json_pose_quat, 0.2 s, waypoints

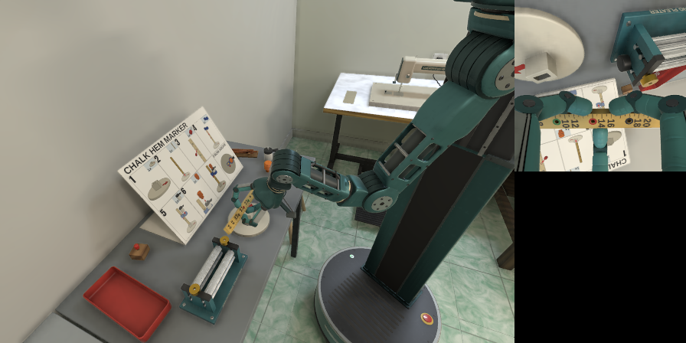R 478 -307 899, 56 -43 -71, 81 13 56, 26, tips 0 -20 136, 18 10 136, -21 12 136. Base. Camera 716 137 1462, -44 -64 -63, -80 60 -5
{"arm": {"position": [0.478, -0.307, 0.899], "rotation": [0.378, 0.657, 0.650, 0.052], "gripper": 0.026, "thumb": [0.000, -0.020, 0.136], "index": [0.018, 0.010, 0.136], "middle": [-0.021, 0.012, 0.136]}, "base": [0.000, 0.000, 0.000]}

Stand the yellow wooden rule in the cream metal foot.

{"arm": {"position": [0.476, -0.317, 0.910], "rotation": [0.406, 0.696, 0.586, 0.084], "gripper": 0.011, "thumb": [0.000, -0.019, 0.135], "index": [0.015, 0.009, 0.135], "middle": [-0.018, 0.007, 0.134]}}
